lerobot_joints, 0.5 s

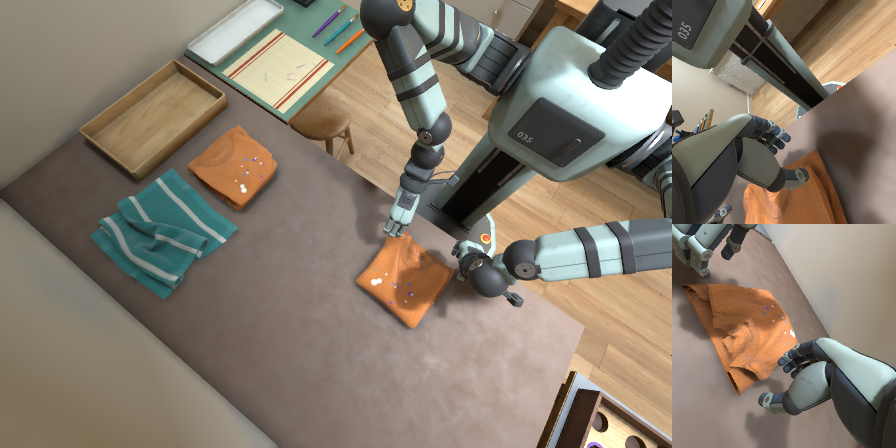R joints 129 37 39 140 41 35 -19, 413 -152 852, 3 0 -100, 96 26 3, 43, tips 13 12 105, 18 67 105, 4 67 105, -11 67 102. L joints 122 2 40 90 25 -61 -153, 411 30 861, 10 3 -99, 95 29 10, 41, tips 13 -12 104, 18 -66 105, 3 -66 106, -11 -67 102. Torso joints 665. Base. Camera 784 -131 1616, -33 -18 -93, -61 79 7
{"right_j1.pos": 128.8, "right_j2.pos": 37.4, "right_j3.pos": 39.1, "right_j4.pos": 139.8, "right_j5.pos": 40.5, "right_j6.pos": 34.7, "right_j7.pos": -19.2, "right_grip.pos": 53, "right_thumb_x.pos": 12.8, "right_thumb_y.pos": 11.8, "right_thumb_z.pos": 104.7, "right_index_x.pos": 17.9, "right_index_y.pos": 67.2, "right_index_z.pos": 105.2, "right_middle_x.pos": 3.8, "right_middle_y.pos": 66.7, "right_middle_z.pos": 105.3, "right_ring_x.pos": -10.9, "right_ring_y.pos": 67.3, "right_ring_z.pos": 102.4, "left_j1.pos": 121.8, "left_j2.pos": 1.6, "left_j3.pos": 40.3, "left_j4.pos": 90.1, "left_j5.pos": 25.2, "left_j6.pos": -60.7, "left_j7.pos": -152.6, "left_grip.pos": 51, "left_thumb_x.pos": 12.8, "left_thumb_y.pos": -12.4, "left_thumb_z.pos": 104.2, "left_index_x.pos": 18.0, "left_index_y.pos": -66.4, "left_index_z.pos": 105.4, "left_middle_x.pos": 3.2, "left_middle_y.pos": -66.3, "left_middle_z.pos": 105.6, "left_ring_x.pos": -10.7, "left_ring_y.pos": -66.9, "left_ring_z.pos": 102.4, "t1.pos": 664.8, "forward.pos": 0.0, "left.pos": 0.0, "turn_left.pos": 0.0}

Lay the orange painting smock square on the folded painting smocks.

{"right_j1.pos": 128.2, "right_j2.pos": 34.9, "right_j3.pos": 39.3, "right_j4.pos": 139.7, "right_j5.pos": 41.8, "right_j6.pos": 36.0, "right_j7.pos": -14.7, "right_grip.pos": 53, "right_thumb_x.pos": 13.1, "right_thumb_y.pos": 12.2, "right_thumb_z.pos": 104.7, "right_index_x.pos": 17.8, "right_index_y.pos": 66.6, "right_index_z.pos": 105.3, "right_middle_x.pos": 3.8, "right_middle_y.pos": 67.5, "right_middle_z.pos": 105.3, "right_ring_x.pos": -10.9, "right_ring_y.pos": 67.5, "right_ring_z.pos": 102.4, "left_j1.pos": 124.1, "left_j2.pos": -7.6, "left_j3.pos": 33.2, "left_j4.pos": 87.3, "left_j5.pos": 17.9, "left_j6.pos": -65.8, "left_j7.pos": -161.6, "left_grip.pos": 53, "left_thumb_x.pos": 12.6, "left_thumb_y.pos": -11.6, "left_thumb_z.pos": 104.2, "left_index_x.pos": 18.0, "left_index_y.pos": -66.7, "left_index_z.pos": 105.4, "left_middle_x.pos": 3.2, "left_middle_y.pos": -66.3, "left_middle_z.pos": 105.5, "left_ring_x.pos": -10.7, "left_ring_y.pos": -67.2, "left_ring_z.pos": 102.4, "t1.pos": 665.1, "forward.pos": 0.0, "left.pos": 0.0, "turn_left.pos": 0.0}
